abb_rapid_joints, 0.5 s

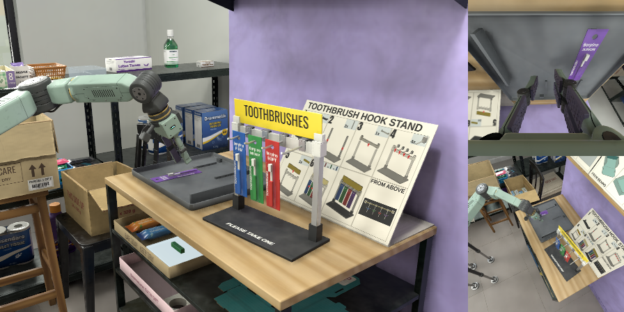R joints -44 103 83 97 100 83 119, 846 -35 945, 45 8 -89, -11 99 3, 30. Torso joints 619. Base. Camera 304 -1253 1350, 49 82 -29, 86 -51 0
MoveAbsJ [-44.0,103.3,83.1,97.4,100.4,83.3,119.3], vmax, fine, tool0;
g_MoveTo 29.7;
Set_torso [618.5];
Set_base [0.0,0.0,0.0];

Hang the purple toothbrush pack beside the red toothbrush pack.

MoveAbsJ [-44.3,100.8,83.6,74.5,86.6,91.9,144.3], vmax, fine, tool0;
Set_base [0.1,0.0,0.0];
